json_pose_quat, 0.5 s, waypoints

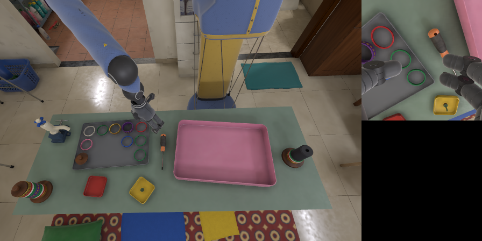R 617 -476 185, 1 1 -100, 57 82 2, 56, tips 0 -40 164, 15 39 166, -15 38 166. Base. Camera 997 -295 914, -48 -3 -88, 1 100 -4
{"arm": {"position": [0.617, -0.476, 0.185], "rotation": [0.004, 0.299, 0.954, 0.009], "gripper": 0.056, "thumb": [0.000, -0.040, 0.164], "index": [0.015, 0.039, 0.166], "middle": [-0.015, 0.038, 0.166]}, "base": [0.000, 0.000, 0.000]}

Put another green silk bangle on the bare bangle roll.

{"arm": {"position": [0.582, -0.675, 0.180], "rotation": [0.004, 0.370, 0.929, 0.009], "index": [0.015, 0.038, 0.167], "middle": [-0.015, 0.038, 0.167]}}
